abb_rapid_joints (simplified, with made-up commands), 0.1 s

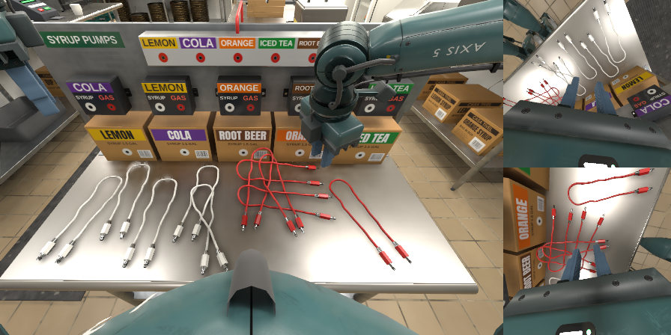R joints 122 33 -115 113 -79 80 -40, 430 -147 227, 15 -15 -98, -92 -39 -8, 24. L joints 146 57 -127 98 -61 98 -17, 418 333 356, 1 0 -100, 77 64 1, 30. Torso joints 351. Base. Head 0 46. Camera 110 0 520, 70 0 -72, 0 -100 0
T_ROB_R: MoveAbsJ [121.9,33.4,-115.1,112.7,-78.9,80.5,-39.6], v10, fine, tool0;
T_ROB_R: g_MoveTo 24.3;
T_ROB_L: MoveAbsJ [146.1,57.3,-127.2,98.3,-61.5,98.4,-16.7], v10, fine, tool0;
T_ROB_L: g_MoveTo 30.4;
Set_torso [350.8];
Set_base [0.0,0.0,0.0];
Set_head [-0.1,45.8];

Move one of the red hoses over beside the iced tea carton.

T_ROB_R: MoveAbsJ [120.4,29.8,-115.4,113.0,-81.9,77.3,-42.3], v200, fine, tool0;
Set_base [-0.1,0.0,0.0];
Set_head [-0.2,45.7];
